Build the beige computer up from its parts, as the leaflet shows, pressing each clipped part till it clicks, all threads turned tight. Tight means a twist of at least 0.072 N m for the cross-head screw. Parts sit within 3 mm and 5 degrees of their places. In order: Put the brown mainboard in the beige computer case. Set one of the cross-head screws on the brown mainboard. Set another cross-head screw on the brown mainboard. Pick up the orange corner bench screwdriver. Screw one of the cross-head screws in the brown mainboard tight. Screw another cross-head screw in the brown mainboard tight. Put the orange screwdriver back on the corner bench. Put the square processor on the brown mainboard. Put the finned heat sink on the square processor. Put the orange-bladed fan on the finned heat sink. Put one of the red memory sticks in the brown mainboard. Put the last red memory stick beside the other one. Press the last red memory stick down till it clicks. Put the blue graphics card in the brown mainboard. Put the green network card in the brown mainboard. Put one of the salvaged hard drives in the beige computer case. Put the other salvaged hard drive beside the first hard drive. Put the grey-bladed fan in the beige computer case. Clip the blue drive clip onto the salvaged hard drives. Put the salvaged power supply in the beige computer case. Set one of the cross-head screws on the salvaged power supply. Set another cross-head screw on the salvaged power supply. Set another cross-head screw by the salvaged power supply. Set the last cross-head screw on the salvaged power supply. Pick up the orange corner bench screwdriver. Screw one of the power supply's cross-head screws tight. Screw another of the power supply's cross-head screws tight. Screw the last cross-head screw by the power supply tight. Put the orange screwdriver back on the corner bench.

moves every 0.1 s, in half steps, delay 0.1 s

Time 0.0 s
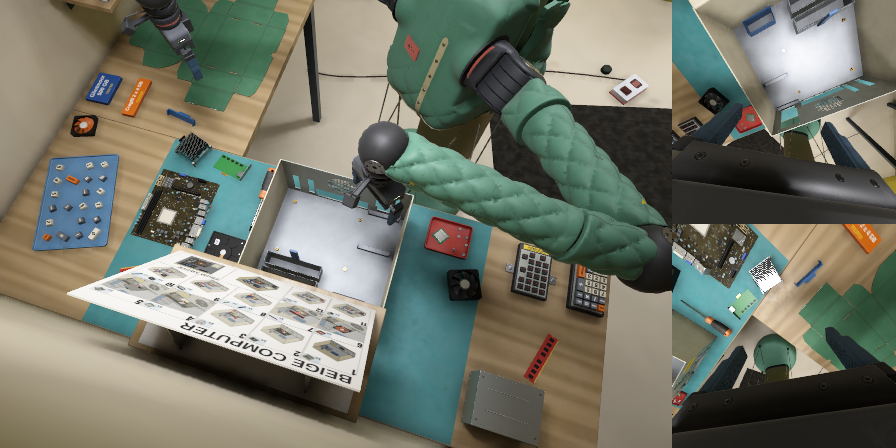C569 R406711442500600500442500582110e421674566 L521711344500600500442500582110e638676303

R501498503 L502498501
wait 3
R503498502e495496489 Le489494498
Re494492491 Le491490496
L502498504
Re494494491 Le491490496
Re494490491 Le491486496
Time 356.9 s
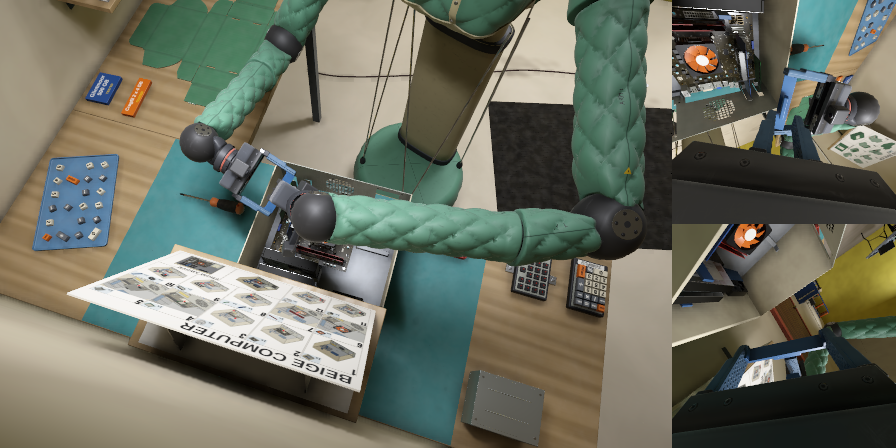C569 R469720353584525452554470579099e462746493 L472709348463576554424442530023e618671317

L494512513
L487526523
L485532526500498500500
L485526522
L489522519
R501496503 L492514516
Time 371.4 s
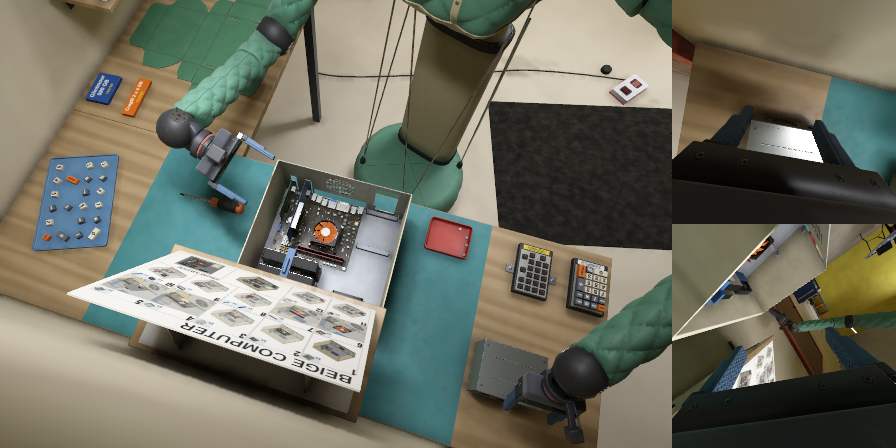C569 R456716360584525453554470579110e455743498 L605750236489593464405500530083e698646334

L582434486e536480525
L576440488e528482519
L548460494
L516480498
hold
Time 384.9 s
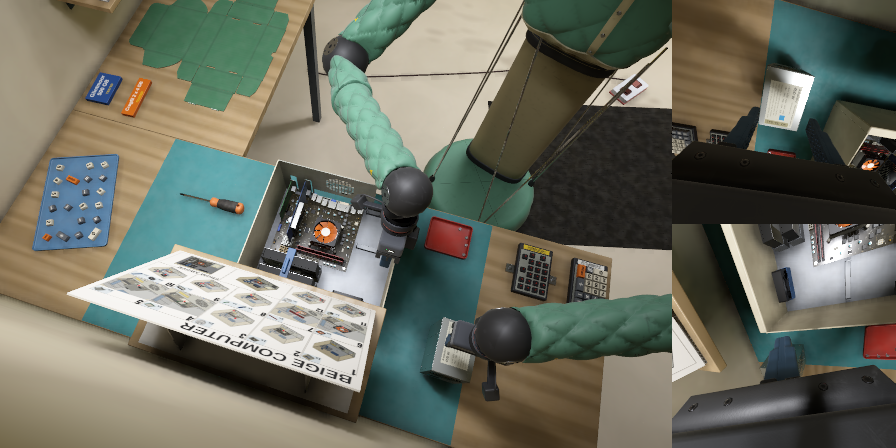C569 R525719311490594467528534590000e510710446 L567728269500600499405500532075e693645288

hold
L504498501500500500500
hold
hold
hold
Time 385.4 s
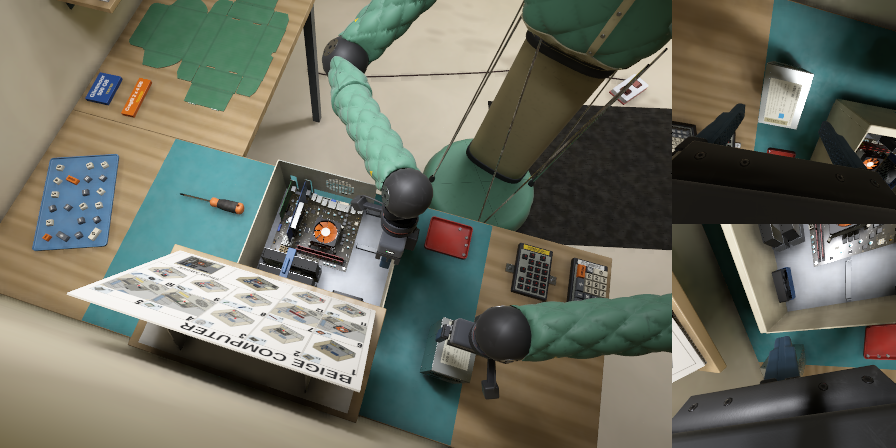C569 R526719311490594468528534590000e510710446 L566728269500600500405500532103e694644288

R506498499 L507500497
hold
hold
L504500501
hold
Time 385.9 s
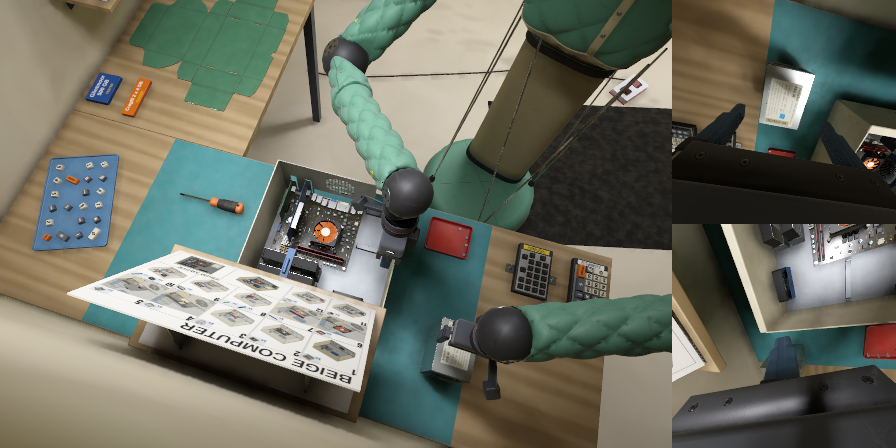C569 R526719311490594468528534590000e510710446 L567728269500600500405500532103e694645288

L504502501
L504528501
L503558502e443538510
L503578502
L502576501500498500500
L504568501
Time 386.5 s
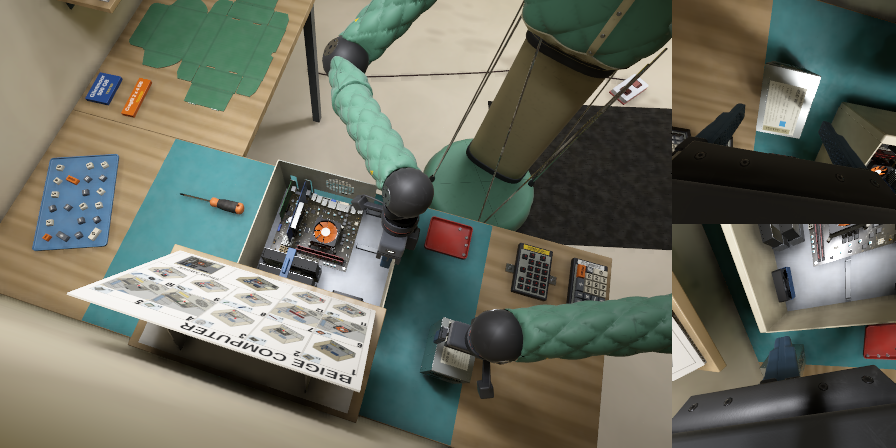C569 R526719311490594468528534590000e510710446 L567738269500600500405500532103e692649288

L503558502
L504544501
L504526501e449526511
L504512501
hold
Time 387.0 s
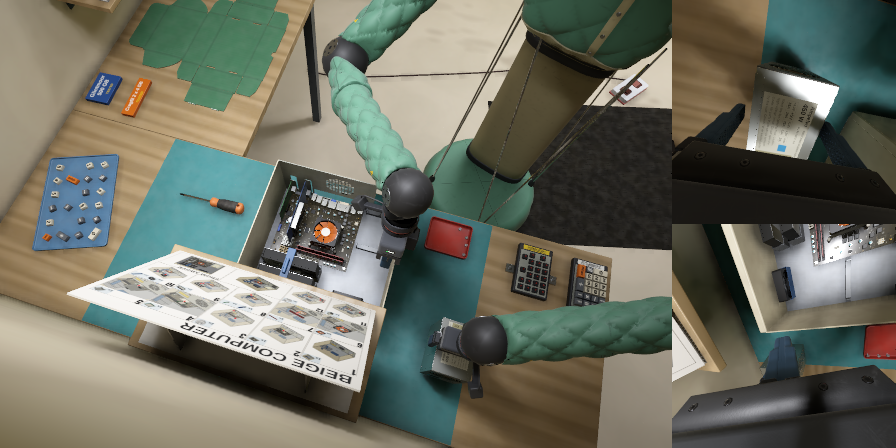C569 R526719311490594468528534590000e510710446 L567752269500600500405500531103e690656290

hold
L502498501500500500460
L502498501500500500460
L503500499500500500460
L504500501500500500490
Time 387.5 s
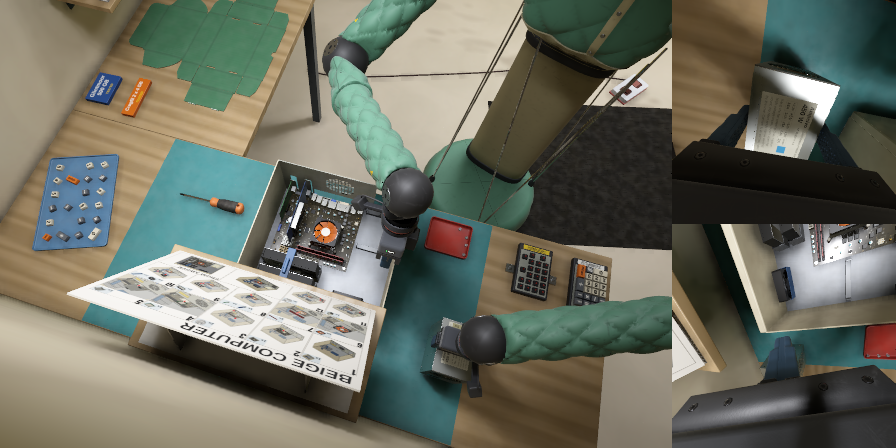C569 R526719311490594468528534590000e510710446 L567752270500600500405500531086e690656290

L506500499500500500490
L504500501500500500490
hold
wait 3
R459488514 L504474501499502502500
R415478529 L501446506499510502500
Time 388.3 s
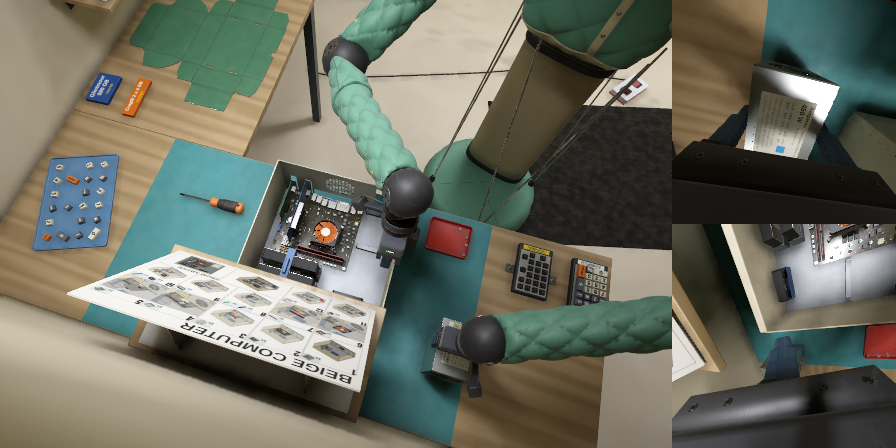C569 R526719311490594468528534590000e510710446 L567752270500600500405500531086e690656290

R392470538e459468535 L493426522500530500500
R393468541e460464534 L488424543500552500500e458476501
R393468541 L485424555499566502500e453478502
R394468539 L486426556499572502500e454482503
R396470536 L486434556500572500500e453486505
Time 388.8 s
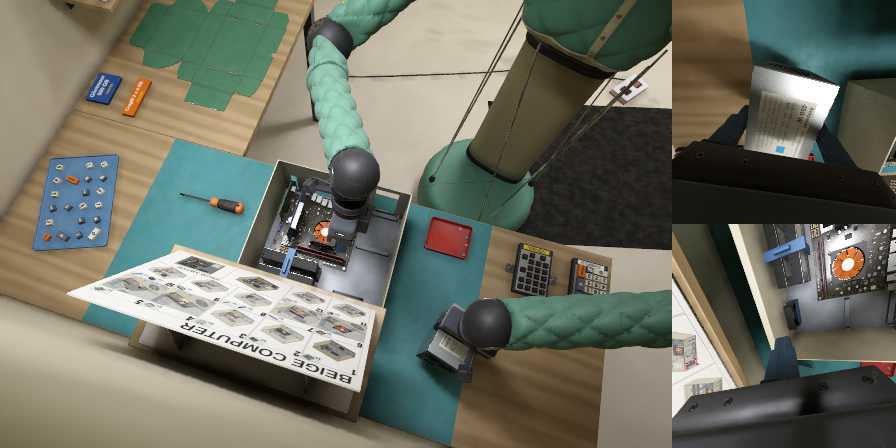C569 R499713319490594468528534590000e500703458 L565738276500600500420500560086e691648288

R397472534 L487438551500572500500e446484505
R406476528 L486440549500570500500e443484505
R415478522 L486442546500570500500e445486506
R442482514 L485442550502570501500e442486507
R469488510 L487440551502570501500e442482507
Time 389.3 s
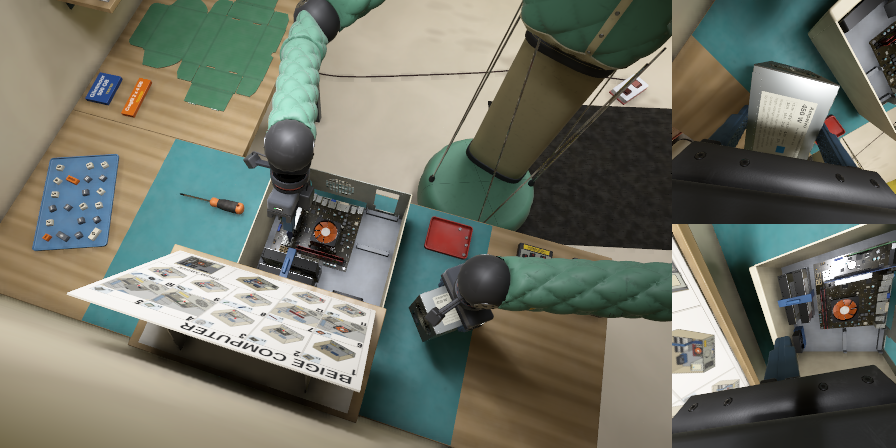C569 R473706328490594468528534590000e493695466 L561723291500600500474500596086e689641288

L486440556499570502500e444484508
R502496504 L482442558499570502500e433488510
L476448561499568502500e429488512
Re507506476 L472458563500568500500e421496514
L464462567500570500500e414500517
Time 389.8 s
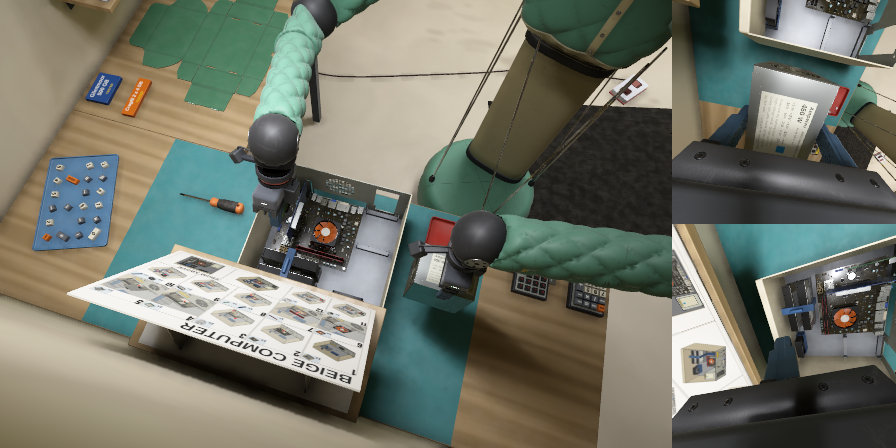C569 R468705330490594468528534590000e492693468 L555710305500600500537500593086e684634288

L461474568500570500500e409506520
Re506496477 L456474569499568502500e404500524
L455476573499566502500e400498526
L457482575498566499500e400510529
L455476571500566500500e401508532
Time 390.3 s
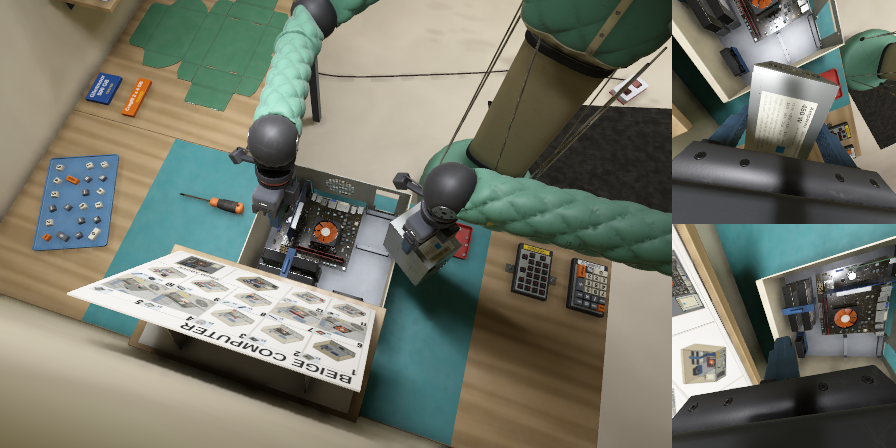C569 R468706329490594468528534590000e492694467 L544705323500600500585500552086e669630291

L455478573500566500500e399508535
L455480573499566502500e403508536
L455480571499564502500e403510540
L457484567500562500500e404512541
L470506547500544500500e420520535
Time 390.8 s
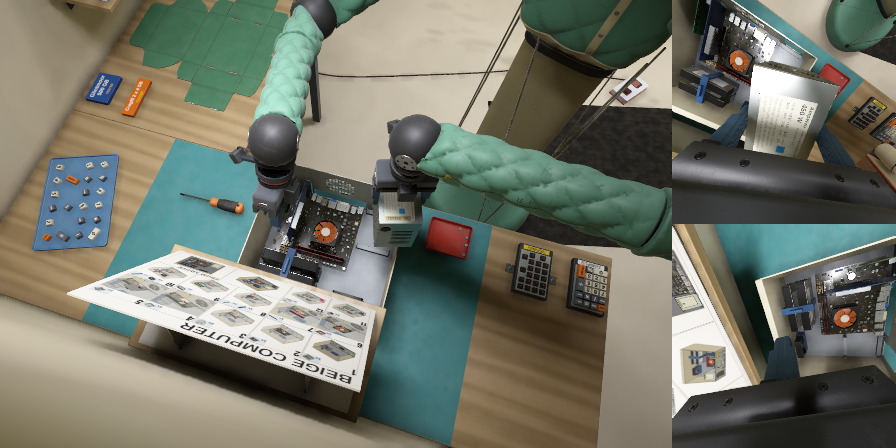C569 R468705330490594468528534590000e492694467 L531700342500600500600500494086e652629297

L488526525499524502500e442530528
L499528509e457534521
L503512502500502500500e459528521
L506504502e463524519
L503492502500502500500e463514519
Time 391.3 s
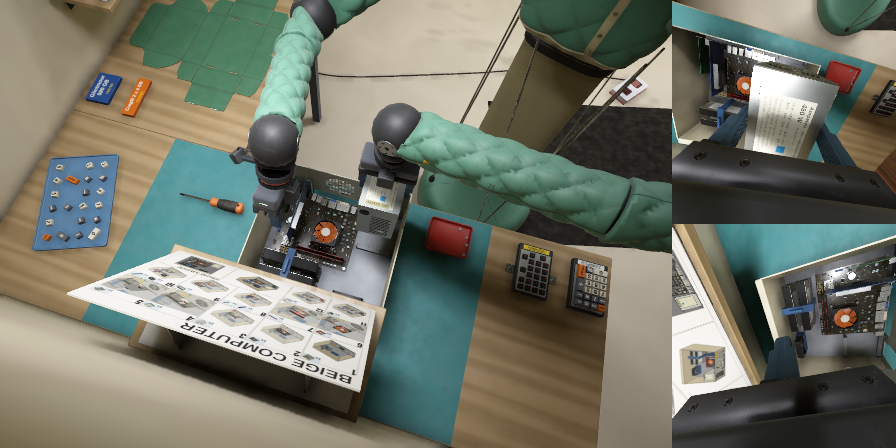C569 R469706329490594468528534590000e492694467 L526706349500600499596500472086e645632300

Le470518516
hold
hold
hold
hold
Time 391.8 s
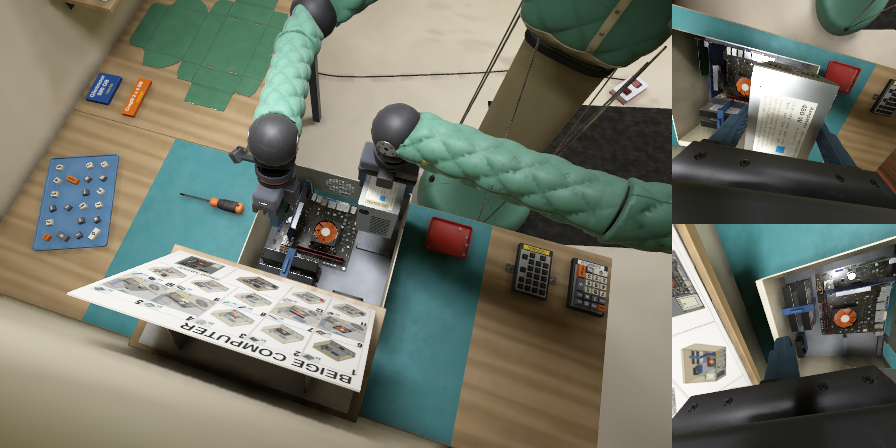C569 R468705330490594468528534590000e492693467 L526706350500600500596500471086e645632300

R504494498 L502492497
hold
R504496498
L504492501
hold
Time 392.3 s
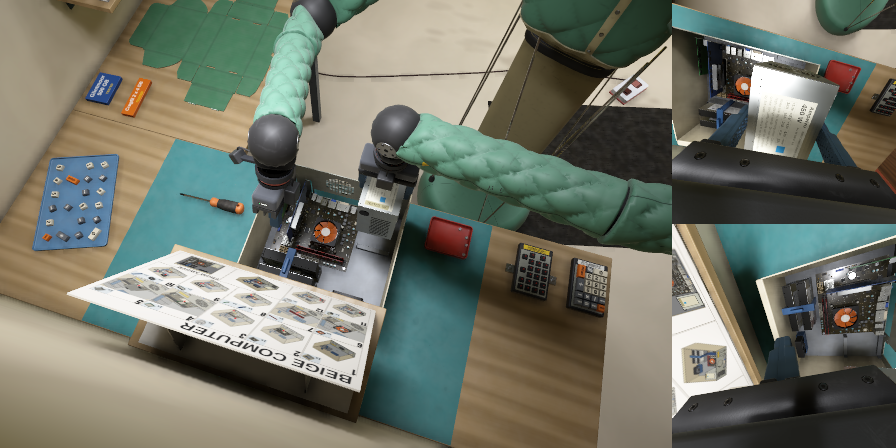C569 R468705329490594468528534590000e492693467 L526706349500600500596500471086e645632300

hold
L507514504
L510536507
L513550506e469548518
L511548505502500501500e469544518
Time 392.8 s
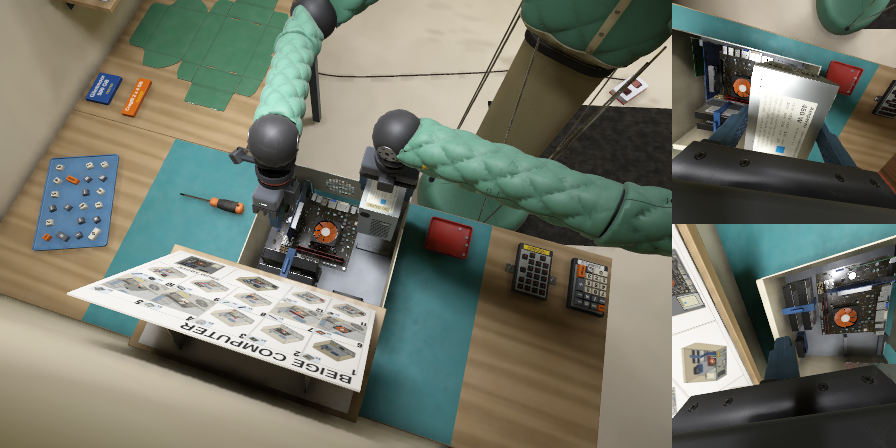C569 R468705329490594468528534590000e492693466 L527712350500600499596500471086e645634300

L507546504e465542520
L507544504e464542521
L507546504e467542521
L507548504e463544523
L505546503e465546522
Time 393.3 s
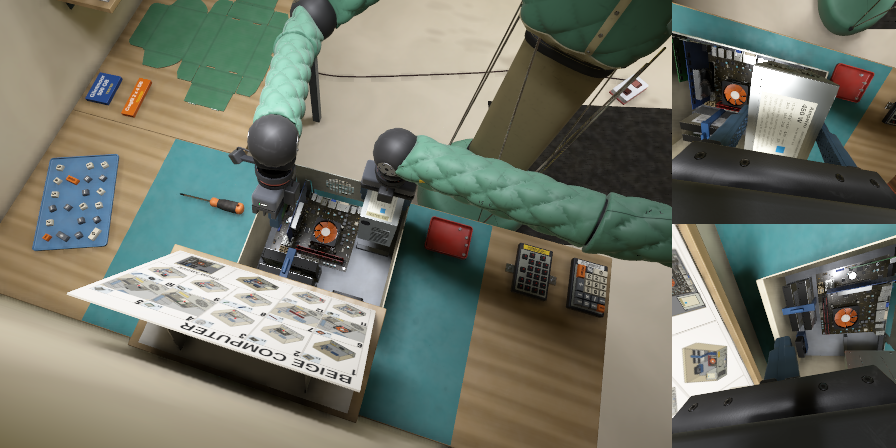C569 R468705329490594468528534590000e492693466 L528726351499600500596501471086e645642301

L505546503e464546524
L506546502e467544524
L508542503e467542524
L505524503e465532522
L503504502e467522521
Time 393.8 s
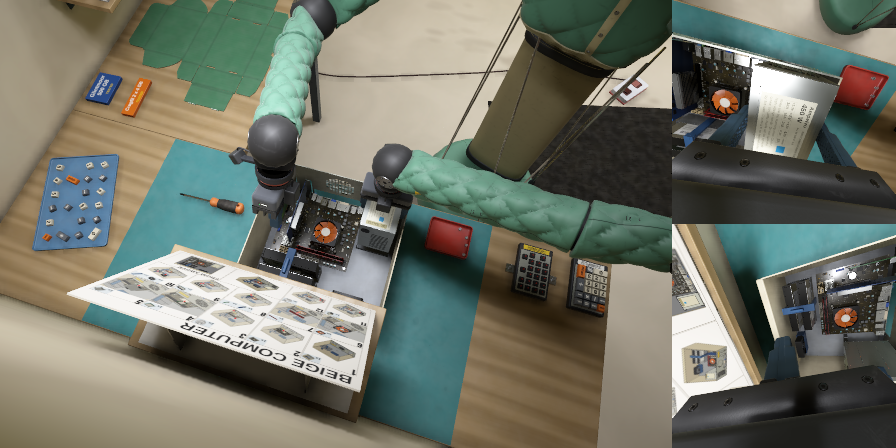C569 R468705329490594468528534590000e492694466 L528740351499600500596501471086e645650302

Le472514517
hold
L504496501
L503506502498500499500
L504520505
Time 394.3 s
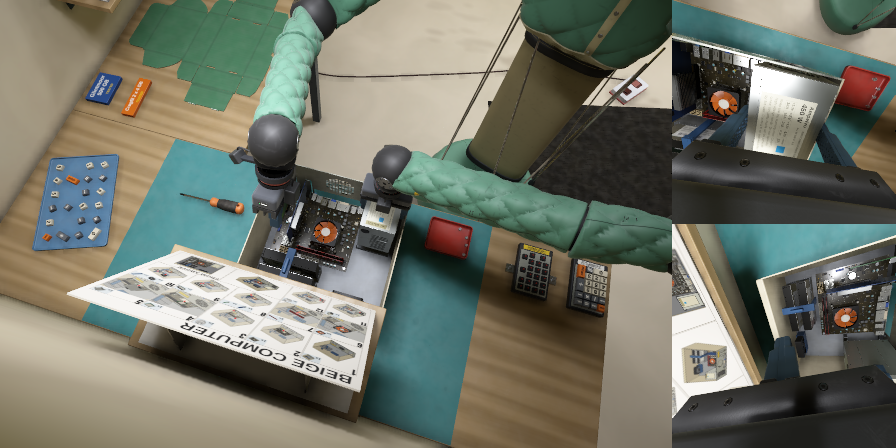C569 R468705329490594468528534590000e492694466 L528740351499600500596501471086e644651302

L504520505
L503512502
L503506502
L504504501
L504500501
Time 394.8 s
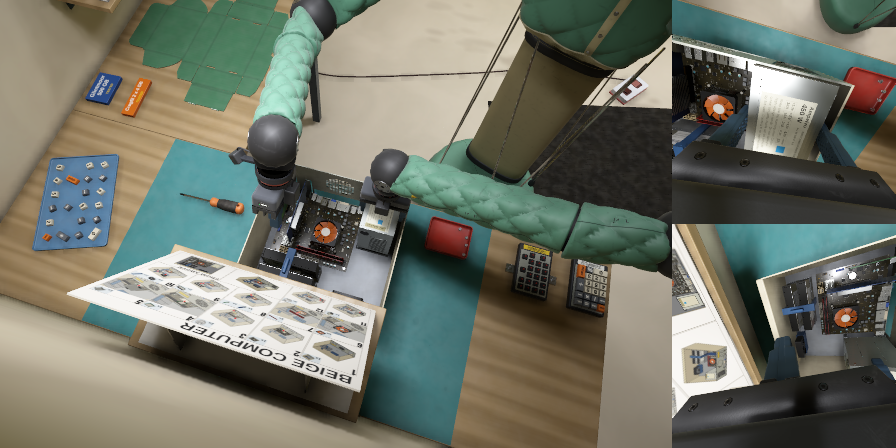C569 R468705329490594468528534590000e492694466 L528746352500600500596500471086e643654303

hold
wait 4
L502494501
hold
hold
hold
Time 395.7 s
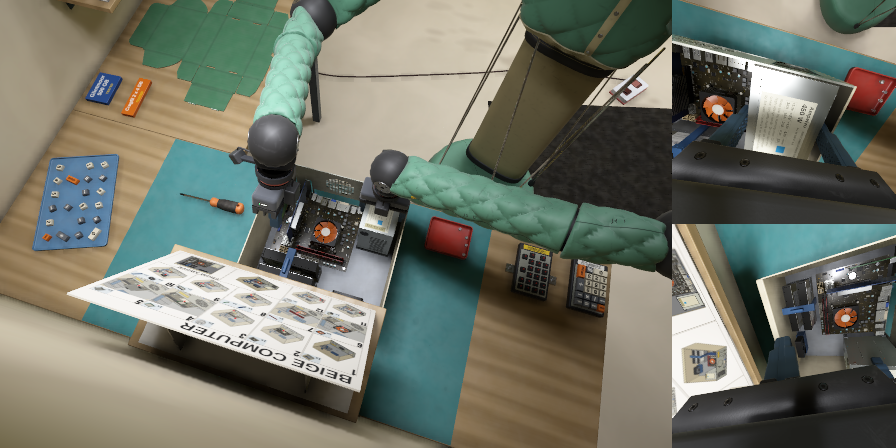C569 R468705329490594468528534590000e492694466 L528747352500600500596500471086e643654304

L503500502e469516520
L505506503e469516520
L505506503e465520522
L503504502e465522522
L504500505e469520520
L506498506e469518520
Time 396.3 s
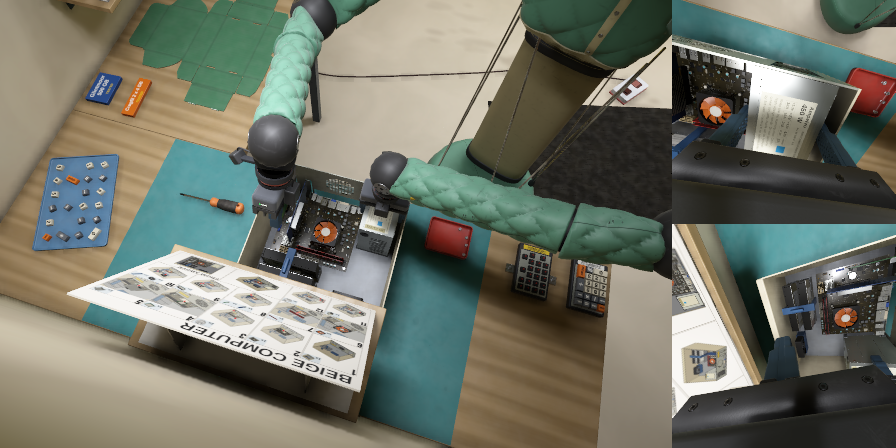C569 R468705329490594468528534590000e492694466 L528749352500600500596500471086e643655304

L506498509e469518520
Le469518520
hold
hold
L507504507500500500510
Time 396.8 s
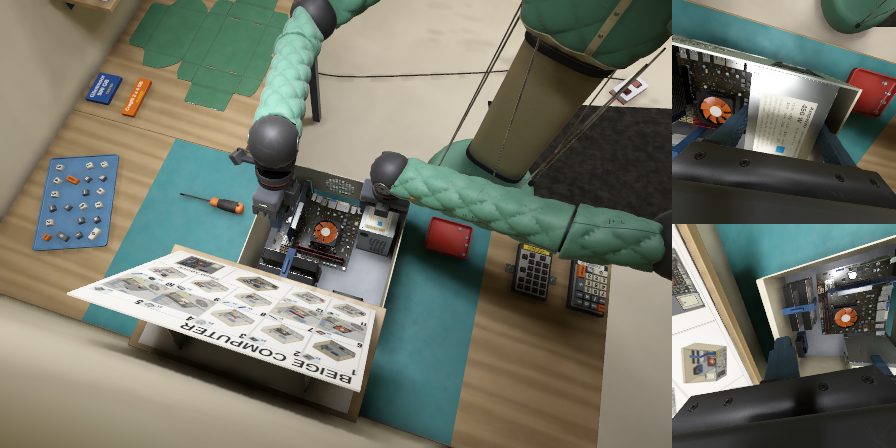C569 R468705329490594468528534590000e492694466 L528749352500600499596500471086e643655304

L506504509500500500507
hold
L503502502
L502496497
L502470497
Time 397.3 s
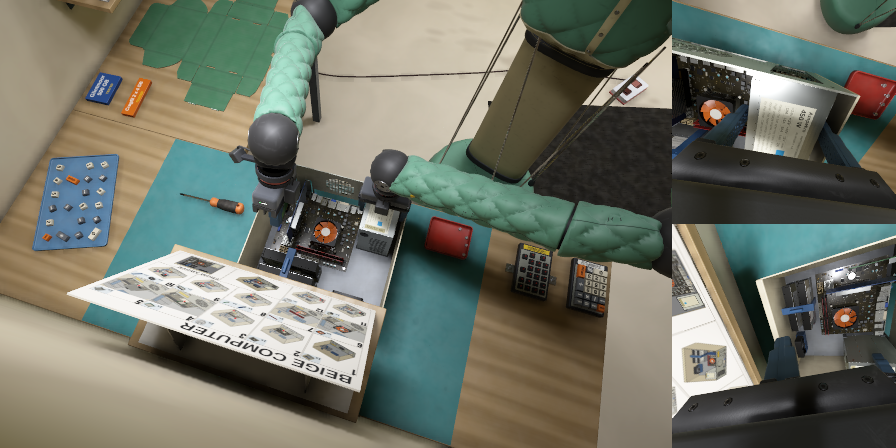C569 R468705329490594467528534590000e492694466 L529749354500600499596500471093e642655304

L508440496
L528426483500496500500e502470494
R512498503502498501516 L555428469500492500500e527468482
R551512510505484503500 L577438453500490500500e546474475
R591530516508470506500 L593442442500488500500
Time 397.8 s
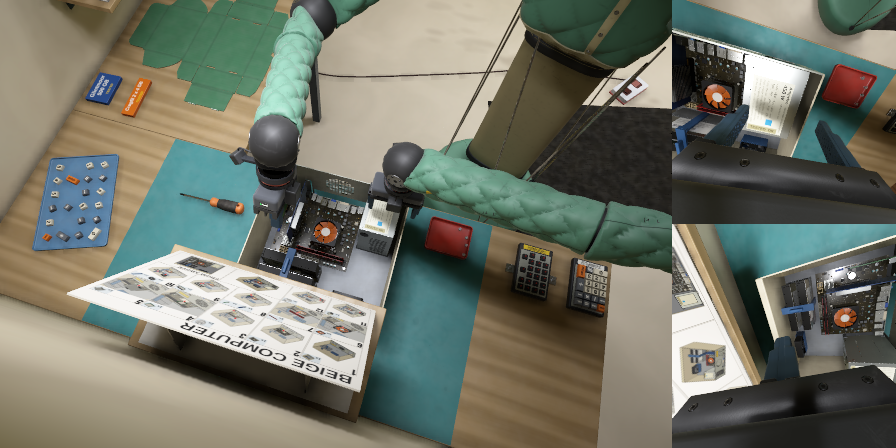C569 R470705329490594468527533590000e492693466 L535734349499600499597500475093e649647300

R613540519511464505500 L596442437501488498500
R615538520511462505500 L596444437501488498500
R611538522511462505500 L592444439501488498500e569476479
R609540521511462505500 L592444439501488498500e573472482
R609540521513464506500e512516489 L592444439500488500500e572476486
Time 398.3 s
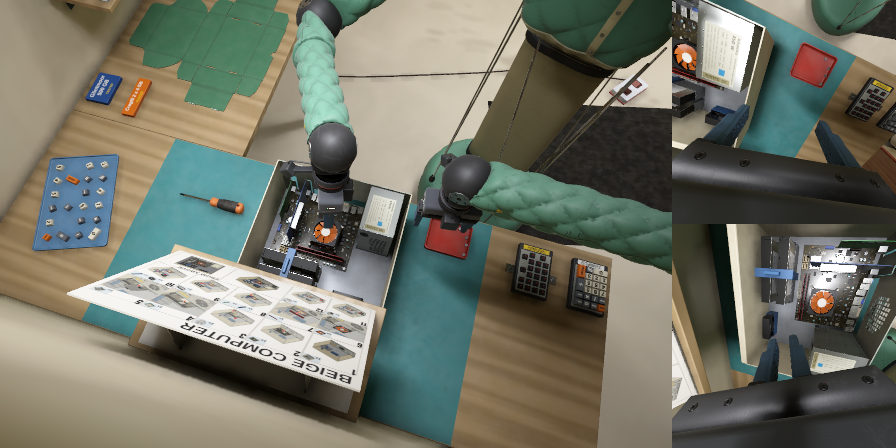C569 R498716335494596474494525597016e495699470 L560719332500600500599500486093e676638290

R611540522513464506500e513514487 L592446439500488500500e574480490
R614538521511462505500e516514484 L596442437501488498500
R615542522511462505500 L598444438501488498500
R611544522511462505500 L596442437500486500500
R607548520512464503500 L593444437500486500500
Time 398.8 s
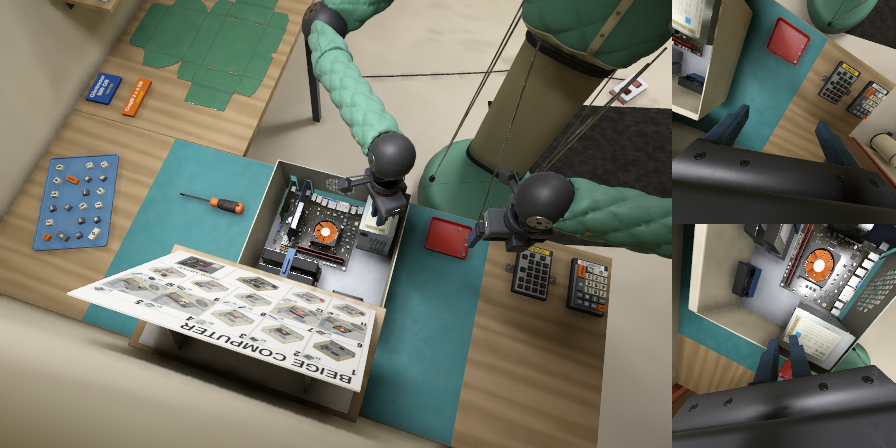C569 R527727340496598482460514591016e498703468 L584704316499600500600501497093e706629286

R603552519512464503500 L592446439501488498500e563480507
R600556520511466502500 L591446441499488497500e562480508
R599564521509466501500 L587446443498488499500e558484510
R596566519507468500500 L575456454500490500500e542492509
R594570518507468500500 L553470468e514496505
